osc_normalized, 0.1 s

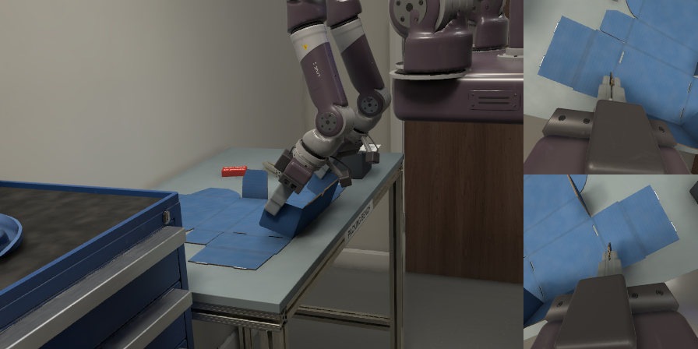R 397 -128 858, 61 -5 -79, -22 -97 -10, 2. L 392 138 857, 60 8 -79, 25 -96 9, 6. Base. Camera -206 1253 1266, 47 -84 -26, -88 -47 -6

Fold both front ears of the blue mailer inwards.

[-0.008, 0.073, -0.002, -0.128, -0.005, 0.302, 1.00, -0.007, -0.069, -0.001, 0.130, 0.000, -0.312, 1.00, 0.000, 0.000, 0.000]
